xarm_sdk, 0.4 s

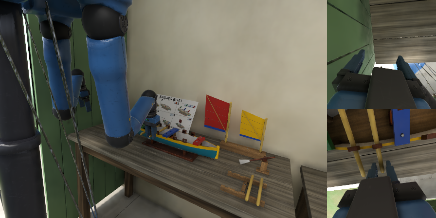R 460 2 115, 17 5 -98, 26 -97 0, 28. L 304 501 173, 22 7 -97, 1 -100 -7, 94. Base. Camera -177 -715 529, 68 68 -26, 72 -69 7
right.set_servo_cartesian([459.7, 2.0, 114.7, 179.9, -10.4, 15.2])
right.set_gripper_position(251)
left.set_servo_cartesian([304.1, 501.1, 172.8, -175.9, -12.9, -0.1])
left.set_gripper_position(850)
base.move(0.0, 0.0, 0.0)

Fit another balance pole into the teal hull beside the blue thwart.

right.set_servo_cartesian([460.8, -7.8, 136.9, 179.9, -10.4, 15.2])
left.set_servo_cartesian([303.7, 500.8, 173.0, -175.9, -12.9, -0.1])
